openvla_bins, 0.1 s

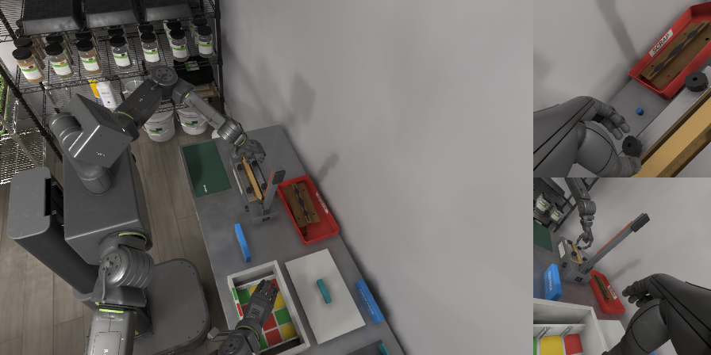R -22 343 913, 11 20 97, 37 -92 15, 81, tips 13 -11 103, 18 89 104, 3 89 105, -11 90 102, -24 88 86. L -51 -67 1330, -7 60 80, -97 16 -21, 31, tips 13 -17 105, 20 -61 105, 5 -61 105, -8 -34 55, -18 -32 50. Base. Camera 1978, 7 -59 -80

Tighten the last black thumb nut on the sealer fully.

128 128 128 128 128 128 255 128 128 128 128 128 128 128 128 128 128 128 128 128 128 128 128 129 129 128 127 128 57 128 127 128 128 131 128 128 130 128 128 128 128 128 128 128 128 128 128
